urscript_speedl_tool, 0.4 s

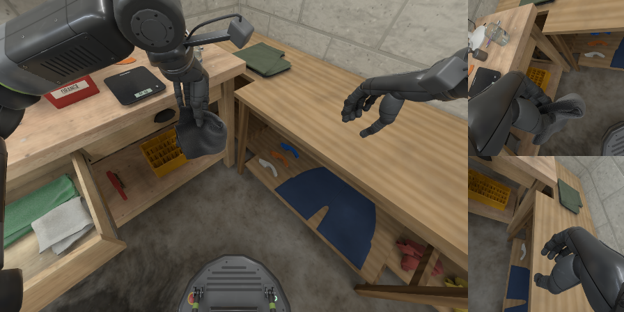R 270 266 279, -1 100 0, -31 0 95, 35, tips 15 22 124, 21 72 125, 4 72 125, -12 72 121, -28 75 109. L -75 268 306, -1 98 -21, -4 -21 -98, 4, tips 13 -30 125, 21 -49 125, 3 -48 126, -13 -47 121, -28 -49 110. Base. Head 0 46. Camera 1270, 0 81 59, 100 0 0

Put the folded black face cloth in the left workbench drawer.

speedl(in_tool([0.001, 0.001, 0.000, 0.00, 0.00, 0.00]), a=5) # right
rq_move(163) # right
set_thumb([0.000, 0.000, 0.000]) # right
set_index([0.000, 0.000, 0.000]) # right
set_middle([0.000, 0.000, 0.000]) # right
set_ring([0.000, 0.000, 0.000]) # right
set_little([0.000, 0.000, 0.000]) # right
speedl(in_tool([-0.002, -0.001, 0.000, 0.00, 0.00, 0.00]), a=5) # left
rq_move(254) # left
set_thumb([0.000, 0.000, 0.000]) # left
set_index([0.000, 0.000, 0.000]) # left
set_middle([0.000, 0.000, 0.000]) # left
set_ring([0.000, 0.000, 0.000]) # left
set_little([0.000, 0.000, 0.000]) # left
set_base([-0.073, 0.177, 0.505])
set_head([0.00, 0.00])
